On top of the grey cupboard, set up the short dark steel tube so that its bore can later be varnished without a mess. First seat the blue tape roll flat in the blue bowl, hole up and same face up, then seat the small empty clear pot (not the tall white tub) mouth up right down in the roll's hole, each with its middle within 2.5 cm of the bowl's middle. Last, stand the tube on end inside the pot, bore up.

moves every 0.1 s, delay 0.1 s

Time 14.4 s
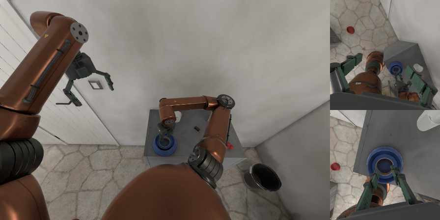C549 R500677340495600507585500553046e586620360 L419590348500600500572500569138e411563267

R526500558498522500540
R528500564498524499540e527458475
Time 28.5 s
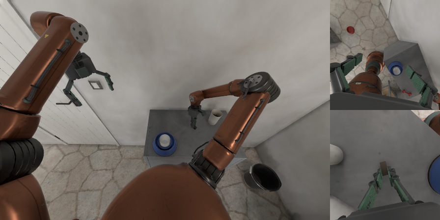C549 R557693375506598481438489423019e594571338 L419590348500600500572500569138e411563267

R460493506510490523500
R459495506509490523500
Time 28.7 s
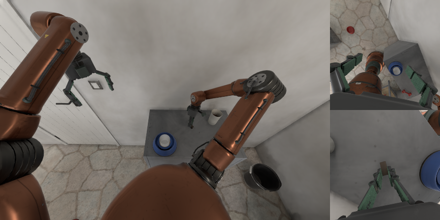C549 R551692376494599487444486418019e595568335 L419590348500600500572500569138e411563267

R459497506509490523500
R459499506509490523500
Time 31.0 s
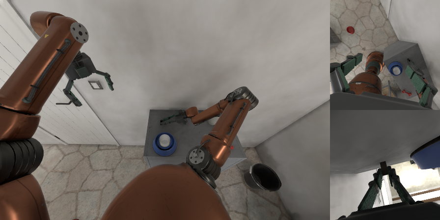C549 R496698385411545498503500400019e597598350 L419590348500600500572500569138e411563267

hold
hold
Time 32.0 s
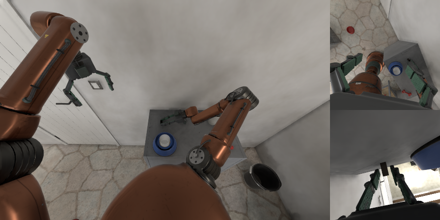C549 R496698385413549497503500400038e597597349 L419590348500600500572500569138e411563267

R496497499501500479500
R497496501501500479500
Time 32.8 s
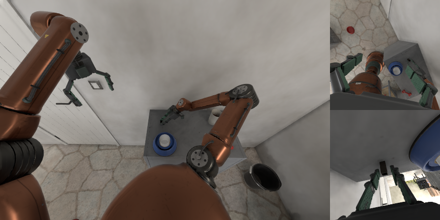C549 R493696384440580498504501400038e596593349 L419590348500600500572500569138e411563267

R498498502501500472500
R498497502501500472500
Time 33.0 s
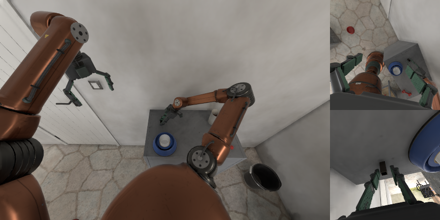C549 R493696384451587498504500400038e592593352 L419590348500600500572500569138e411563267

R498496501501500472500e454492526
R498495500501501473500e450491525
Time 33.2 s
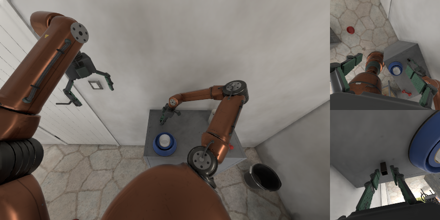C549 R493695385465594499504500400038e587592356 L419590348500600500572500569138e411563267

R498495499501500474500
R498495499501500478500
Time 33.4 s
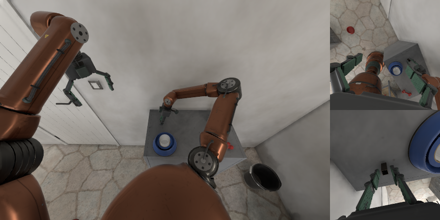C549 R492695385479598499503500400038e580591360 L419590348500600500572500569138e411563267

R499497498501500484500
R499498498500500490500
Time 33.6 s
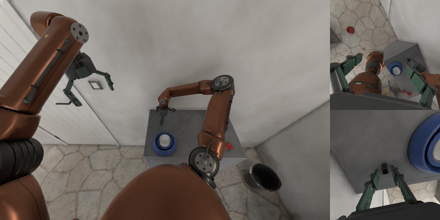C549 R492694385494600500503500400038e570589364 L419590348500600500572500569138e411563267

R500499498
hold
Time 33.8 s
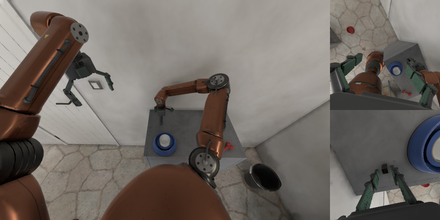C549 R492694385498600500503500400038e568589365 L419590348500600500572500569138e411563267

hold
hold
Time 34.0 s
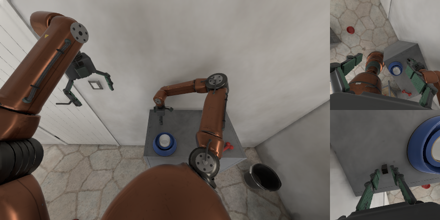C549 R492693385500600500503500400038e567589365 L419590348500600500572500569138e411563267

R500500499500500500462
hold
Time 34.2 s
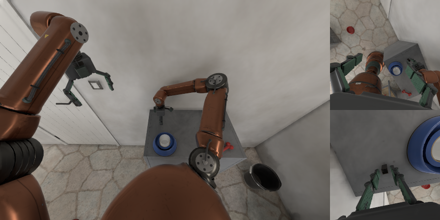C549 R492693385500600500503500400038e567589365 L419590348500600500572500569138e411563267

hold
hold
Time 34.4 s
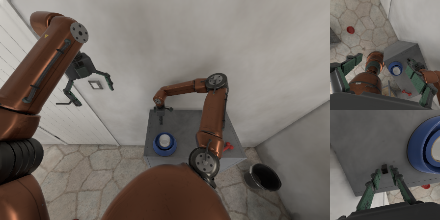C549 R492693385500600500503500400030e567589365 L419590348500600500572500569138e411563267

hold
hold
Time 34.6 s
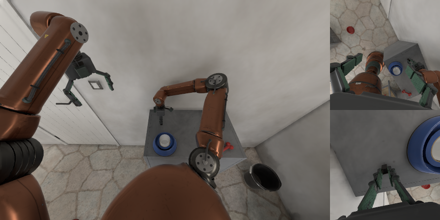C549 R492694385500600500503500400020e567589365 L419590348500600500572500569138e411563267

hold
hold
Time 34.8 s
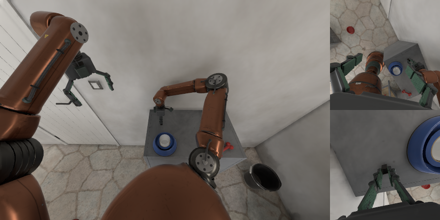C549 R492694385500600500503500400020e567589365 L419590348500600500572500569138e411563267

R500495499
R500487499
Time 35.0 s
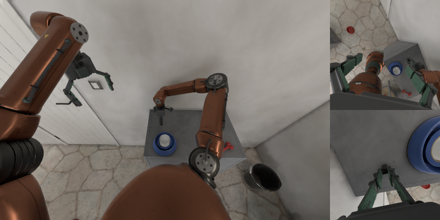C549 R492694385500600500503500400019e567589365 L419590348500600500572500569138e411563267

R500472496
R501455491
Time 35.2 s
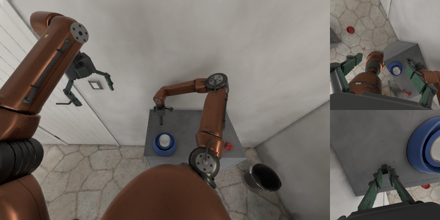C549 R492693385500600500503500400019e568589365 L419590348500600500572500569138e411563267

R502443483
R504438475
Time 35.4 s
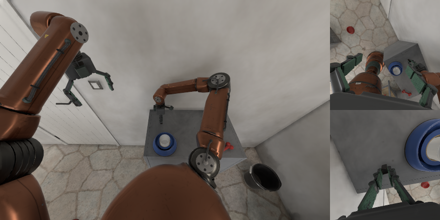C549 R492687384500600500503500400019e570587363 L419590348500600500572500569138e411563267

R506445464
R508459452e519488486
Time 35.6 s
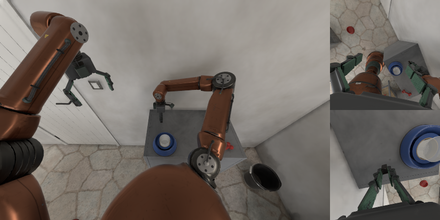C549 R492674379499600500503501400019e575584360 L419590348500600500572500569138e411563267

R510476441e517491487
R511488432500501499500
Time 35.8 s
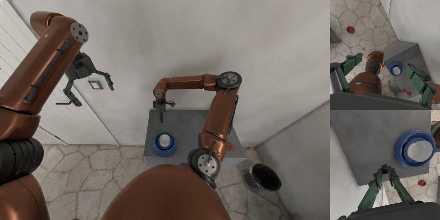C549 R493669374499600501503501400019e577583359 L419590348500600500572500569138e411563267

R512497427
R512503427
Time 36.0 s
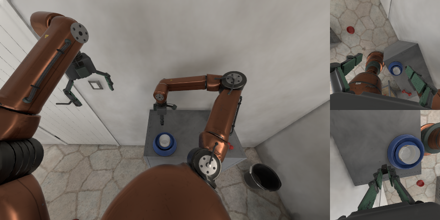C549 R495666364500600501503501400019e580582357 L419590348500600500572500569138e411563267

R510506436
R508508450
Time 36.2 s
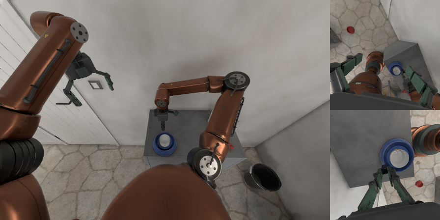C549 R497666350500600502502502400019e582581355 L419590348500600500572500569138e411563267

R505506467498500500500
R503504482
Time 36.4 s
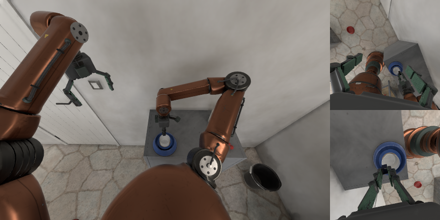C549 R498668342500600502502502400019e581581355 L419590348500600500572500569138e411563268

R501502492
hold
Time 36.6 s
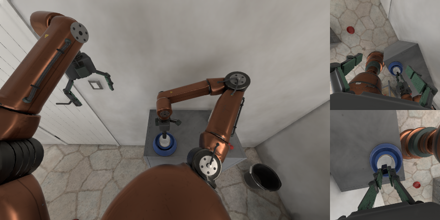C549 R499668339500600501502501400019e581581355 L419590348500600500572500569138e411563267

hold
hold
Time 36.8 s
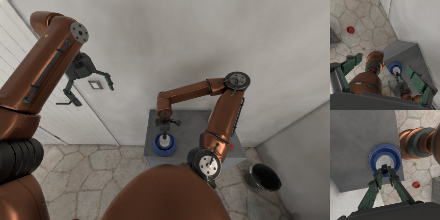C549 R499669339500600500502500400019e581581355 L419590348500600500572500569138e411563267

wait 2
R500506500
R500515500
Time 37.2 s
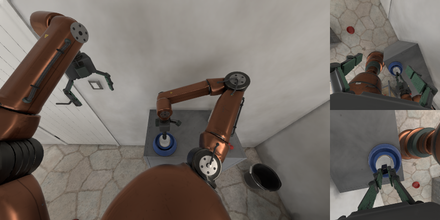C549 R499669339500600500502500400019e581581355 L419590348500600500572500569138e411563267

R500528500
R500538500e487504509
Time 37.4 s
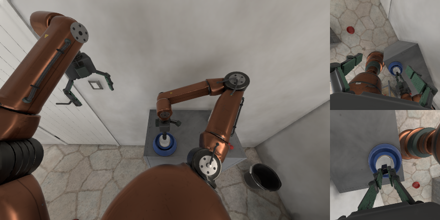C549 R499670339500600500502500400019e581582356 L419590348500600500572500569138e411563267

R500543499
R500541499
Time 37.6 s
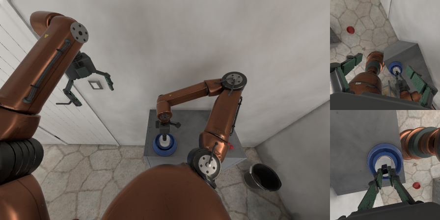C549 R499676339500600500502500400019e579583357 L419590348500600500572500569138e411563267

R500533499
R500524500
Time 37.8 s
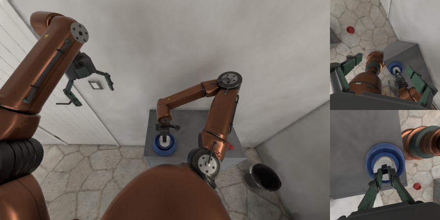C549 R499683339501600500502500400019e576584359 L419590348500600500572500569138e411563267

R501515500
R500509500
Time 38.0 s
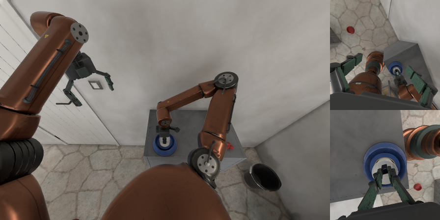C549 R499688339500600500502500400019e574585361 L419590348500600500572500569138e411563267

R500504499
hold
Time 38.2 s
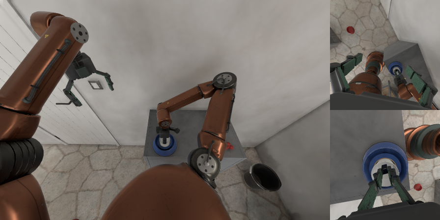C549 R499690339500600500502500400019e573585361 L419590348500600500572500569138e411563267

hold
hold
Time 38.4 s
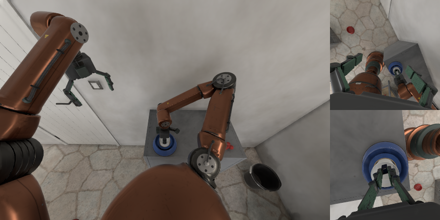C549 R499690339500600500502500400019e573585361 L419590348500600500572500569138e411563267

R500500500500500500514
R500500500500500500506
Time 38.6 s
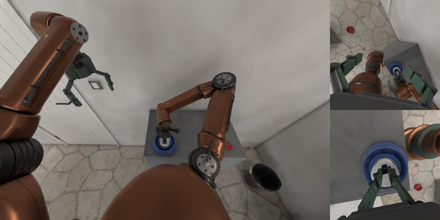C549 R499690339500600500502500400019e573585361 L419590348500600500572500569138e411563267

hold
hold
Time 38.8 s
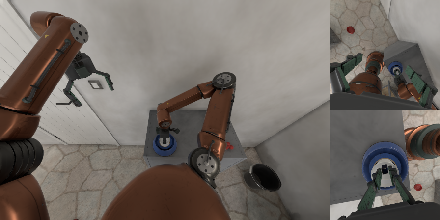C549 R499690339500600500502500400026e573586361 L419590348500600500572500569138e411563267

R500499499
R500496499
R500489499
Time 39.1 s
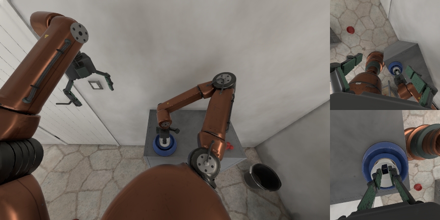C549 R499690339500600500502500400026e573586361 L419590348500600500572500569138e411563267

R500478500
R500464500
